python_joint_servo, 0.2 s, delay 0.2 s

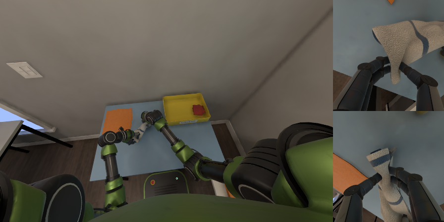R joints -32 9 94 10 -53 167, 530 86 909, 12 12 -99, -73 -67 -17, 10, tips 0 -20 145, 12 5 146, -12 8 146. L joints 11 -17 122 45 -85 114, 402 183 918, 9 -13 -99, 51 -85 16, 9, tips 0 27 144, 12 0 145, -12 2 144. Torso joints 704. Base. Head -8 56. Camera 103 -9 1698, 55 -8 -83, -14 -99 0
right.servo_j([-0.561, 0.153, 1.633, 0.177, -0.932, 2.921])
right.gripper.move(0.010)
right.move_thumb(0.000, -0.020, 0.145)
right.move_index(0.012, 0.005, 0.146)
right.move_middle(-0.012, 0.008, 0.146)
left.servo_j([0.187, -0.291, 2.122, 0.787, -1.479, 1.996])
left.gripper.move(0.009)
left.move_thumb(0.000, 0.027, 0.144)
left.move_index(0.012, 0.000, 0.145)
left.move_middle(-0.012, 0.002, 0.144)
torso.move(0.704)
base.move(0.000, 0.000, 0.000)
head.move(-0.138, 0.978)

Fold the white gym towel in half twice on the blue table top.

right.servo_j([-0.540, 0.065, 1.615, 0.217, -0.825, 2.865])
right.gripper.move(0.000)
right.move_thumb(0.000, -0.010, 0.141)
right.move_index(0.012, -0.006, 0.141)
right.move_middle(-0.012, -0.001, 0.142)
left.servo_j([0.084, -0.401, 2.059, 0.755, -1.257, 1.907])
left.gripper.move(0.000)
left.move_thumb(0.000, 0.017, 0.141)
left.move_index(0.012, 0.008, 0.141)
left.move_middle(-0.012, 0.006, 0.142)
